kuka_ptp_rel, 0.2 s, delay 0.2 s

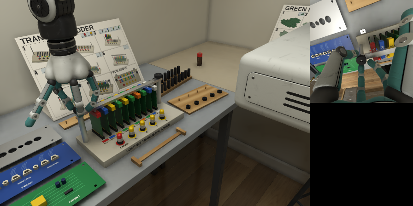R joints -31 45 95 0 40 -169, 547 292 138, 0 -1 -100, -94 -35 0, 34, tips 0 -25 146, 113 -36 129, 15 21 147, -15 20 147, -113 -37 129. Torso joints 783. Base. Camera 29 490 441, 64 -58 -50, -69 -72 -4

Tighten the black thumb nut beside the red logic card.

PTP_REL {A1 -0.12, A2 -0.01, A3 -0.16, A4 -0.31, A5 0.34, A6 2.63}
GRIP(23.5)
SET_thumb({thumb_x 0.0, thumb_y 2.0, thumb_z 0.0})
SET_middle({middle_x -1.0, middle_y -2.0, middle_z 0.0})
SET_ring({ring_x 2.0, ring_y -3.0, ring_z 0.0})
